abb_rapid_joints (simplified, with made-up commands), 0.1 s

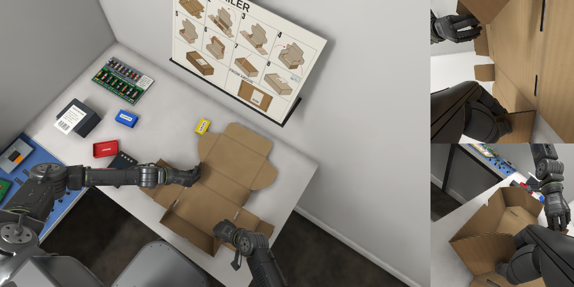R joints 48 42 -88 91 93 -43 -55, 390 -96 40, -10 -1 -99, -1 100 -1, 0, tips 10 38 103, 18 44 105, 8 48 107, -10 38 101, -23 41 92. L joints 24 42 -64 90 21 -9 -41, 515 128 47, 79 3 -61, -3 100 1, 0, tips 11 -33 104, 17 -42 105, 4 -43 105, -12 -45 102, -22 -37 90. Torso joints 833. Base. Camera 325 -120 1112, 29 23 -93, 61 -79 0
T_ROB_R: MoveAbsJ [48.2,42.0,-88.2,91.3,92.9,-42.6,-54.7], v10, fine, tool0;
T_ROB_R: g_MoveTo 0.0;
T_ROB_R: Set_thumb [9.6,38.0,102.7];
T_ROB_R: Set_index [17.8,44.5,105.0];
T_ROB_R: Set_middle [8.3,47.8,106.6];
T_ROB_R: Set_ring [-9.7,37.9,100.7];
T_ROB_R: Set_little [-23.3,40.6,92.2];
T_ROB_L: MoveAbsJ [24.0,41.7,-63.6,89.8,20.5,-8.9,-41.3], v10, fine, tool0;
T_ROB_L: g_MoveTo 0.0;
T_ROB_L: Set_thumb [11.3,-32.7,103.8];
T_ROB_L: Set_index [17.2,-41.8,105.3];
T_ROB_L: Set_middle [4.1,-43.3,105.1];
T_ROB_L: Set_ring [-11.6,-44.6,101.9];
T_ROB_L: Set_little [-21.9,-37.1,90.4];
Set_torso [833.4];
Set_base [0.0,0.0,0.0];

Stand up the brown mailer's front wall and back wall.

T_ROB_R: MoveAbsJ [47.5,42.8,-88.1,91.9,93.1,-42.1,-54.9], v50, fine, tool0;
T_ROB_R: g_MoveTo 0.1;
T_ROB_R: Set_thumb [20.0,64.4,87.4];
T_ROB_R: Set_index [16.4,24.8,94.6];
T_ROB_R: Set_middle [4.3,30.9,96.7];
T_ROB_R: Set_ring [-10.1,38.7,101.3];
T_ROB_R: Set_little [-23.1,40.6,92.2];
T_ROB_L: MoveAbsJ [27.6,42.1,-67.6,88.4,22.9,-6.9,-41.2], v200, fine, tool0;
T_ROB_L: Set_thumb [22.1,-64.3,86.3];
T_ROB_L: Set_index [16.1,-24.3,96.8];
T_ROB_L: Set_middle [4.1,-34.6,100.9];
T_ROB_L: Set_ring [-9.7,-37.4,98.5];
T_ROB_L: Set_little [-22.2,-38.6,91.1];
